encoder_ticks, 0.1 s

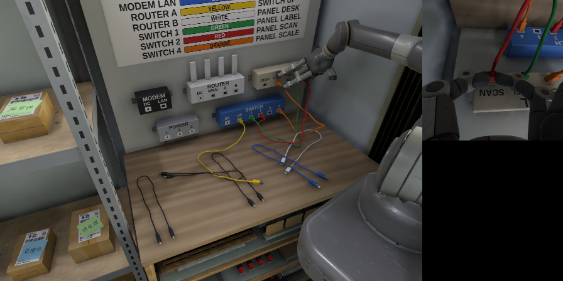R joints 80 84 86 67 -93 64 -112, 695 -514 225, 57 -4 -82, 18 98 8, 7, tips 0 -17 157, 30 127 155, 0 14 160, -30 126 156. Torso joints 883. Base. Camera 2 438 711, 68 -44 -59, -56 -82 -4
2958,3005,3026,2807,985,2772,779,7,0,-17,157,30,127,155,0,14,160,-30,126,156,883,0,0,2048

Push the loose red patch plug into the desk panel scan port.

2953,3007,3027,2799,985,2768,780,0,0,1,145,30,126,156,0,-17,138,-30,127,155,883,0,0,2048
